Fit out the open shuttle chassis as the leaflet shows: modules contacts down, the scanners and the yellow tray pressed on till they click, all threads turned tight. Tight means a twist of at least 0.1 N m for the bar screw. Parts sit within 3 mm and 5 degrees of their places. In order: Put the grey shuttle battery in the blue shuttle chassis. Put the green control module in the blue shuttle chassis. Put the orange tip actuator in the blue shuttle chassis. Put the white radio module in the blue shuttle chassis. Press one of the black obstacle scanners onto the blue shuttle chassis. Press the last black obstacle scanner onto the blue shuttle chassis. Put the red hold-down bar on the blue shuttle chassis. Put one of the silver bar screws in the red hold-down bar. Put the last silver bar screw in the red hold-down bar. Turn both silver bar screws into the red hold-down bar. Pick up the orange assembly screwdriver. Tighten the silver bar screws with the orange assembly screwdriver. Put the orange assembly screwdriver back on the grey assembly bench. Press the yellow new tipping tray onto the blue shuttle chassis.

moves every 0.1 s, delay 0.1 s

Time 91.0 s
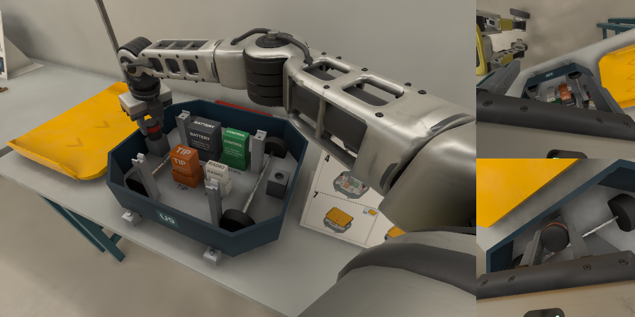C544 R440593376480596520570500571039e513533330 L423523284500600500448500585110e388496227 E468545

R501507500
R501503500
R501500500
R501498500
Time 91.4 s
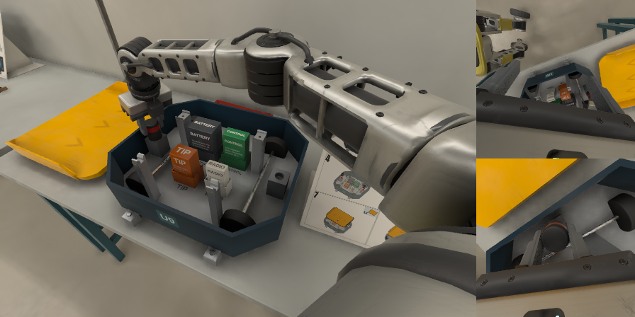C544 R440593376480596520570500571039e514533330 L423523284500600500448500585110e389495227 E468545

R500497500
hold
hold
R500500500500500500500
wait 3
R500500500500500500513
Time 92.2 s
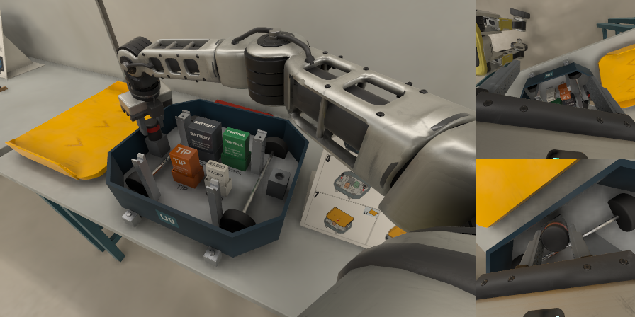C544 R440593376480596520570500571039e514533330 L423523284500600500448500585110e389495227 E468545

hold
hold
hold
R500496500
R500487500
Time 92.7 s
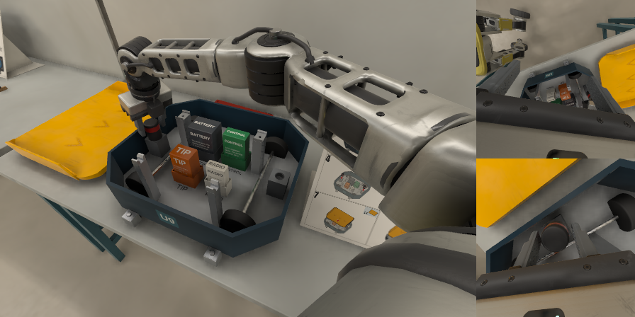C544 R440593376480596520570500571052e514532330 L423523284500600500448500585110e389495227 E468545

R502478500499500500500
R505470500499500499500
R514469499499500499500
R532474498498502498500
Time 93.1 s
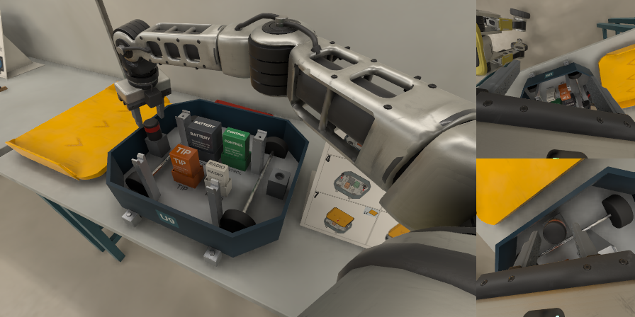C544 R442582376480596519570500571052e518526331 L423523284500600500448500585110e389495227 E468545

R547480497497503497506
R553483497496503497500
R554485497496503497500
R553486496496503497500
